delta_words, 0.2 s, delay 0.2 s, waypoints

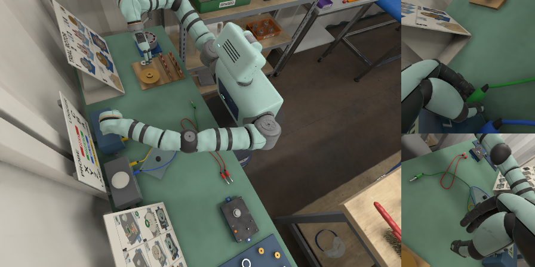R -173 656 679, 0 100 0, 43 0 -90, 23, tips 13 22 104, 18 57 105, 3 57 105. L -288 819 433, 0 100 0, 43 0 -90, 7, tips 15 -27 105, 17 -47 106, 4 -46 105. Base. Camera 859, 9 90 43, 99 -10 0

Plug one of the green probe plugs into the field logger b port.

R right 0 tipaway 0 open 1t501500500i500500500m500500500 L left 1 up 3 near 1 tipright 1 open 8t500505500i500494500m500492500 B500500500
